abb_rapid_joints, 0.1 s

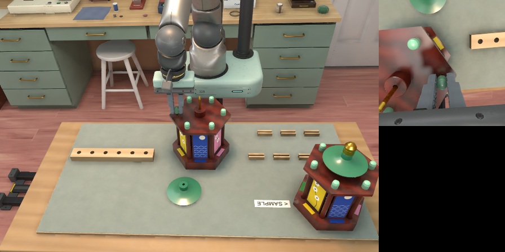R joints 14 9 1 120 0 51 -13, 433 -91 197, 0 0 -100, 0 -100 0, 15. Torso joints 519. Camera 1188 8 820, -74 -6 -67, -5 100 -4
MoveAbsJ [13.8,9.5,0.9,119.5,-0.4,51.0,-12.7], vmax, fine, tool0;
g_MoveTo 14.5;
Set_torso [518.7];

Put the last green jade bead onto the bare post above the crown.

MoveAbsJ [13.8,10.1,0.9,120.1,-0.4,49.7,-12.7], vmax, fine, tool0;
g_MoveTo 0.0;
